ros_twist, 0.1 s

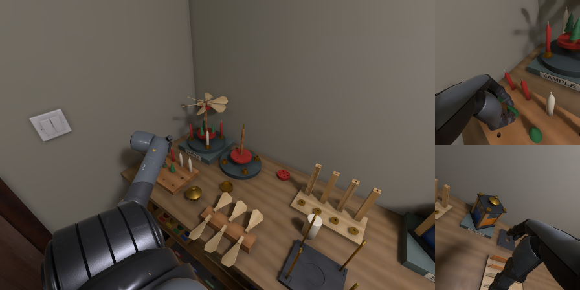R 549 -256 1149, 0 0 -100, 100 0 0, 96, tips 17 -13 122, 29 106 123, 6 107 125, -18 107 121. L 301 774 884, 25 -8 -97, -13 -99 5, 1, tips 17 -33 123, 24 -57 125, 6 -44 74, -13 -40 66. Base. Head 54 36. Camera 102 71 1471, 48 65 -59, 81 -59 0

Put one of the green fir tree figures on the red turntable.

right_twist: {linear: {x: 0.000, y: 0.000, z: 0.000}, angular: {x: 0.00, y: 0.00, z: 0.00}}
right_gripper: {position: 0.096}
right_thumb: {thumb_x: 0.000, thumb_y: 0.000, thumb_z: 0.000}
right_index: {index_x: 0.000, index_y: 0.000, index_z: 0.000}
right_middle: {middle_x: 0.000, middle_y: 0.000, middle_z: 0.000}
right_ring: {ring_x: 0.000, ring_y: 0.000, ring_z: 0.000}
left_twist: {linear: {x: -0.002, y: -0.003, z: 0.059}, angular: {x: 0.00, y: 0.00, z: 0.00}}
left_gripper: {position: 0.000}
left_thumb: {thumb_x: 0.000, thumb_y: 0.000, thumb_z: 0.000}
left_index: {index_x: 0.000, index_y: 0.000, index_z: 0.000}
left_middle: {middle_x: 0.000, middle_y: 0.000, middle_z: 0.000}
left_ring: {ring_x: 0.000, ring_y: 0.000, ring_z: -0.013}
cmd_vel: {linear: {x: 0.000, y: 0.000}, angular: {z: 0.00}}
head: {pan: 0.00, tilt: 0.00}
